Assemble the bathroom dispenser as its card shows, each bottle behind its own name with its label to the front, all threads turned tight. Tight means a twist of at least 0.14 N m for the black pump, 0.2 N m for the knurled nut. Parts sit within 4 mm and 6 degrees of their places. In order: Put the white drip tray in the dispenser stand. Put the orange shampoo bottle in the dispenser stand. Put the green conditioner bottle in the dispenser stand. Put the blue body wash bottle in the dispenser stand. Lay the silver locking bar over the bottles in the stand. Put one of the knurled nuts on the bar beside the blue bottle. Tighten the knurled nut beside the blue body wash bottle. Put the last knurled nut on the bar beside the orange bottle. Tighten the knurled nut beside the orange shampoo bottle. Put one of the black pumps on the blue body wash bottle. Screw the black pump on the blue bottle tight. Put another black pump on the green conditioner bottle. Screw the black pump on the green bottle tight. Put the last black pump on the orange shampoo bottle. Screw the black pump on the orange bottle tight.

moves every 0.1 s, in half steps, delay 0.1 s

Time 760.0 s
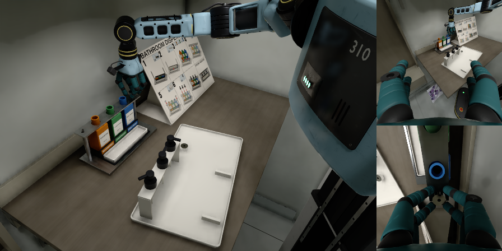C539 R455623446500600500410500544014t519485631i519515631m481515631r481485631e531560449 L510567261457536583590508543112t519566631i519434631m481434631r481566631e597584236

R503498500499356499500
R501498501499358499500
R503498500499358499500
R501498499500358500500
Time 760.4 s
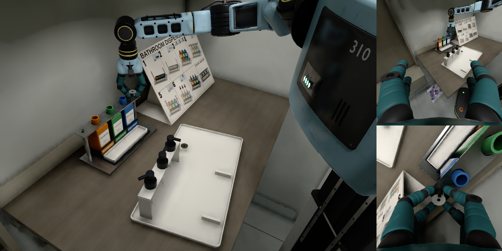C539 R455623446500600500406500466014t519485631i519515631m481515631r481485631e531558449 L510567261457536583590508543112t519566631i519434631m481434631r481566631e597584236

R501498499500356500500
R503498500500356500500
R503500500500356500500
R503498500500358500500t500501499i500498499m500499499r500502499
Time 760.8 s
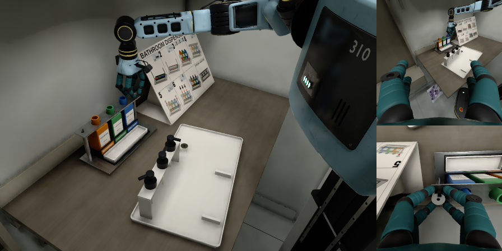C539 R455623446500600500460500408014t519485631i519515631m481515631r481485631e531557450 L510567261457536583590508543112t519566631i519434631m481434631r481566631e597584236

R501498499500358500500t500505499i500493498m500494498r500507498
R501498499500364500500t500505500i500495500m500495500r500505500
R501498499500402500500i500496500r500504500
R503498500500444500500t500504500i500497501m500498501r500503501
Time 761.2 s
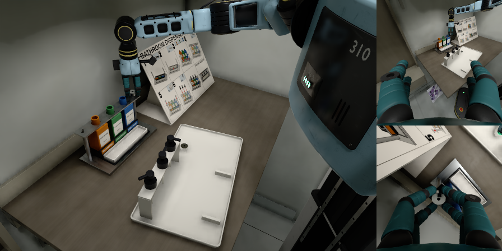C539 R455623446500600500538500407006t519488631i519510630m481511630r481489630e531557450 L510567261457536583590508543112t519566631i519434631m481434631r481566631e597584236

Rt500505500i500496500m500496500r500504500
Rt500505500i500495500m500496500r500504500
Rt500505500i500500499m500496500r500499500
Rt500502499i500498499m500499500r500502499
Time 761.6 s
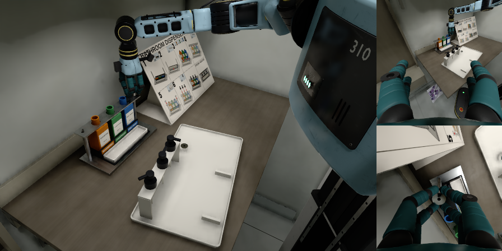C539 R455623446500600500559500419000t519492631i519508632m481508631r481492631e531556450 L510567261457536583590508543112t519566631i519434631m481434631r481566631e597584236

R501500499t499504497i500493496m500495497r500507497
Rt499507496i500487495m500490495r500512495
Rt499508496i500486494m500488494r500513494
R501498499500508500500
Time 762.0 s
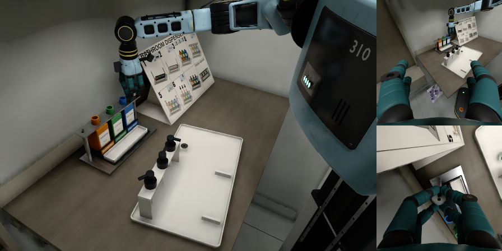C539 R455623447500600500559500419000t519495630i519507631m481506630r481494631e531556450 L510567261457536583590508543112t519566631i519434631m481434631r481566631e597584236

R501498499500546500500e497496500
R501498499500588500500t500507497
R501498499500622500500t500506497i500489495m500491496r500510495
R501498499500636500500t500507497i500488494m500490495r500511494
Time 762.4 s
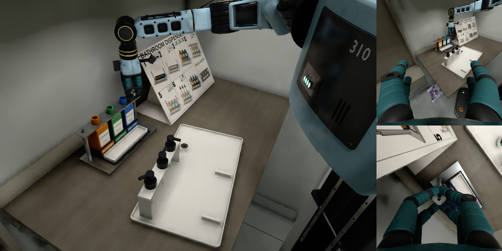C539 R455623447500600500534500406000t519495630i519506630m481506630r481494630e531556450 L510567261457536583590508543112t519566631i519434631m481434631r481566631e597584236

R501498499500642500500
R501498499501642501500
R501498499501642501500r500511495
R501498499500642500500m500489495
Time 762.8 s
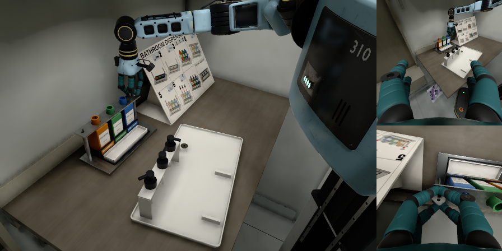C539 R455623446500600500457500410000t519495630i519503629m481506630r481495630e531557450 L510567261457536583590508543112t519566631i519434631m481434631r481566631e597584236

R501498499500644500500e497502497
R501498499500644500500
R501498499500644500500
R503498497501644501500
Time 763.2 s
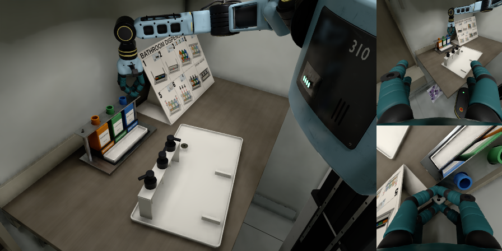C539 R455623447501600500405501469000t519495630i519502629m481503629r481497629e531558449 L510567261457536583590508543112t519566631i519434631m481434631r481566631e597584236

R503498497501644501500
R503498497501642501500
R503498497501642501500
R503498497500642500500
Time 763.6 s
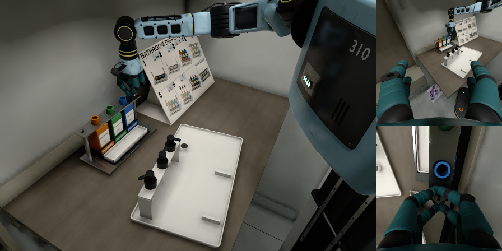C539 R455623447500600500412500548000t519495630i519502629m481504629r481497629e531559449 L510567261457536583590508543112t519566631i519434631m481434631r481566631e597584236

R501498496500644500500e500504497
R501498496501636501500i500492496
R500498497501598501500t499503498i500496498m500495497r500504498
R500498497501554501500t499496500i500504501m500503500r500495500
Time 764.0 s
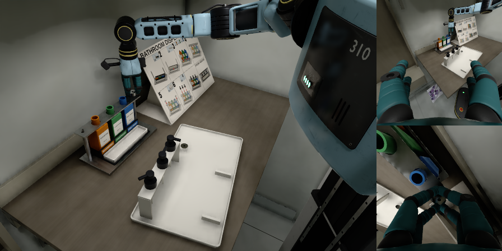C539 R455623447500600500471500596000t519496630i519503629m481505630r481498629e531560448 L510567261457536583590508543112t519566631i519434631m481434631r481566631e597584236

Rt500491501i500510502m500508501r500489502
Rt500490502i500512502m500509502r500488502
R501498499i500511502m500509502r500489502
Rt500498500i500505501m500506501r500493501
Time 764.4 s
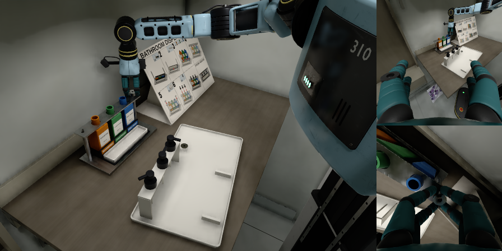C539 R455623446500600500487500599008t519487631i519512631m481512631r481488631e531561448 L510567261457536583590508543112t519566631i519434631m481434631r481566631e597584236

R503498500500500500500i500501500m500503500r500498500
Rm500499500r500501500
Ri500499500r500502500
R503498500
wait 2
